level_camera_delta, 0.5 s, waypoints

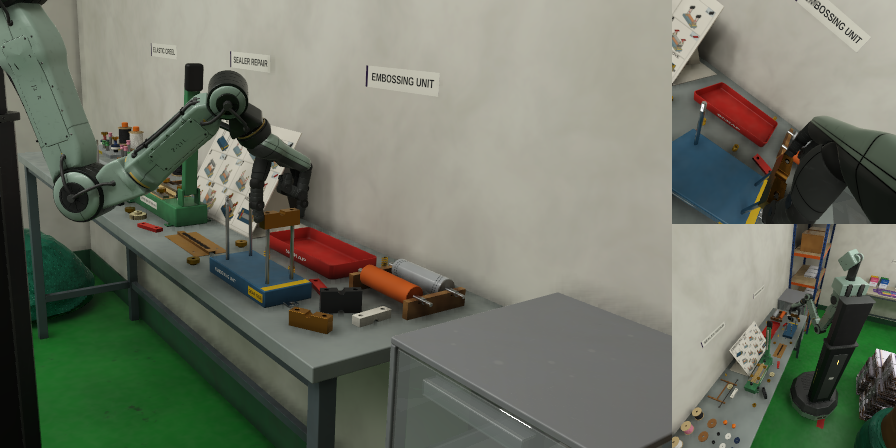R -96 353 1377, -1 100 1, 83 0 56, 50, tips 18 8 149, 18 100 150, 8 54 76, -14 51 68. Base. Camera 534, 1 26 96, 100 -3 0

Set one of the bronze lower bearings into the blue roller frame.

R502508498532500521485t503543493i506458490m500500500r500500500 B500500500
